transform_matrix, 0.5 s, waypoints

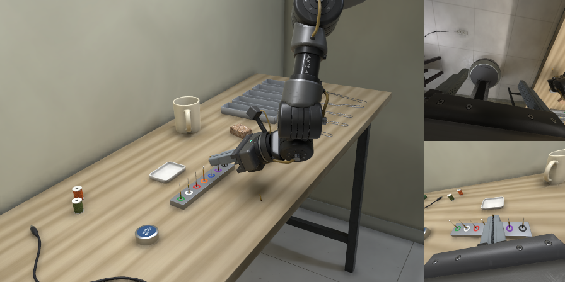R 490 -629 59, 26 -89 -38, -96 -28 0, 2. L 510 -53 366, 0 0 -100, 0 -100 0, 110. Camera 1218 -20 562, -69 -58 -43, -63 78 -5
right matrix: 0.106 -0.960 0.259 0.490 -0.362 -0.280 -0.889 -0.629 0.926 0.000 -0.377 0.059; gripper: 0.002
left matrix: 1.000 0.000 -0.001 0.510 0.000 -1.000 0.002 -0.053 -0.001 -0.002 -1.000 0.366; gripper: 0.110

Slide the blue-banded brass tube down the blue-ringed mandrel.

right matrix: 0.104 -0.960 0.260 0.490 -0.360 -0.280 -0.890 -0.629 0.927 -0.001 -0.375 0.037; gripper: 0.000
left matrix: 1.000 0.000 -0.001 0.510 0.000 -1.000 0.002 -0.053 -0.001 -0.002 -1.000 0.367
